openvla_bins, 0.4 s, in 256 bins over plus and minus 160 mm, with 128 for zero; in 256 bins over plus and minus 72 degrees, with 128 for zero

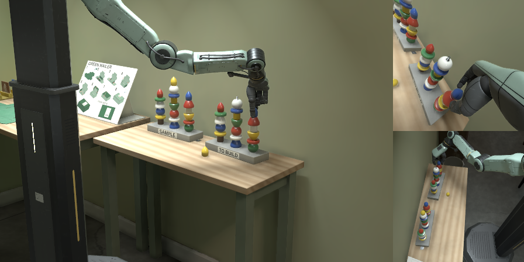R 235 -79 2138, 0 96 28, 27 -27 92, 25, tips 19 25 149, 19 87 150, 8 52 89, -13 48 80. Camera 738, 0 -96 -28

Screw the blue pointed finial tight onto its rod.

128 128 128 128 101 121 55 128 128 128 128 128 128 128 128 128 128 128 128
